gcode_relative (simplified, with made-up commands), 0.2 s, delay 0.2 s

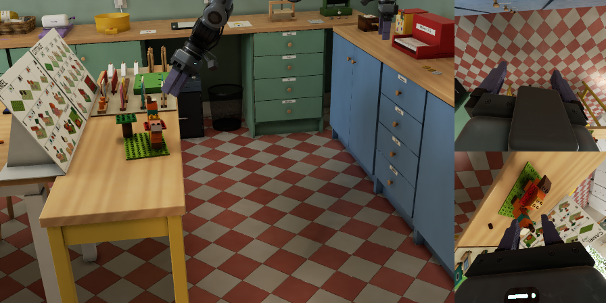R -227 -543 929, -53 -26 -81, -22 -87 43, 45. L 495 170 946, 0 0 -100, 0 -100 0, 94. Base. Camera 155 -2036 1389, -13 91 -40, 99 13 -4

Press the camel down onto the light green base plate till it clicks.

T1 G91 G1 X-9.2 Y3.7 Z5.1 A-1.1 B-6.1 C-5.5 S44.9
